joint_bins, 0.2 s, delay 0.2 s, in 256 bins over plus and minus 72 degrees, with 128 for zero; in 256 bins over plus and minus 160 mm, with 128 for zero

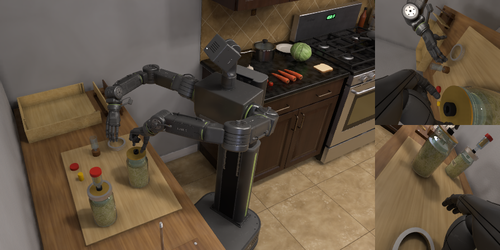R joints 124 105 -121 116 102 -63 -33, 392 -406 1000, 2 -1 -100, 74 67 1, 81, tips 13 -24 96, 18 102 96, 3 104 97, -10 104 93, -25 100 75. L joints 111 12 -100 94 103 -40 -23, 481 -148 1115, 38 -8 -92, 15 99 -2, 28, tips 13 -10 104, 13 -65 106, 6 -36 61, -8 -34 54, -18 -34 48. Torso joints 735. Camera 1142 681 2004, -61 -52 -60, -65 76 1

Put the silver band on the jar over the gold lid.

128 128 128 128 128 128 128 255 128 128 128 128 128 128 128 128 128 128 128 128 128 128 128 133 141 125 140 124 126 137 77 128 128 128 128 128 128 128 128 128 128 128 128 128 129 129 128
